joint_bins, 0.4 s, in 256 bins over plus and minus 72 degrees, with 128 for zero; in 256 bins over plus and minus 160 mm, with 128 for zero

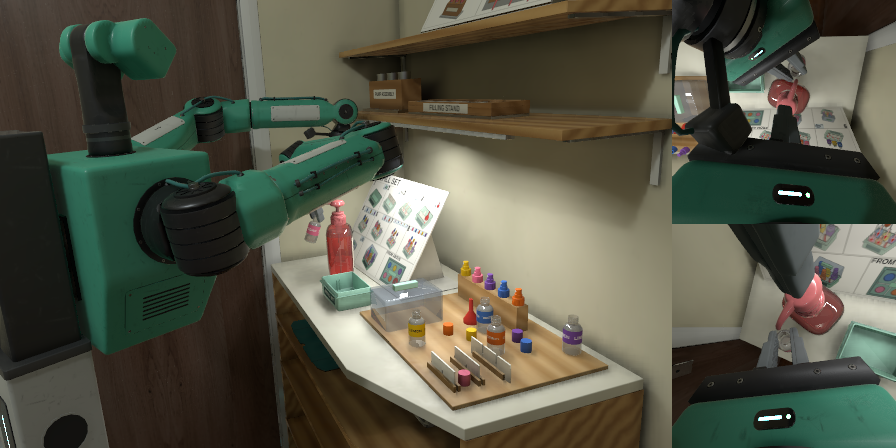R joints 100 0 -100 78 -105 63 -93, 669 177 993, 46 24 -85, 4 -97 -25, 18. L joints 110 15 -112 56 121 -98 0, 715 139 1067, -20 2 -98, 59 80 -10, 0. Torso joints 596. Base. Camera -316 -936 1347, 67 70 -25, 71 -70 -6

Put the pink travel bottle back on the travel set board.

130 135 127 143 124 130 138 28 130 131 130 134 125 132 127 93 128 128 128 128
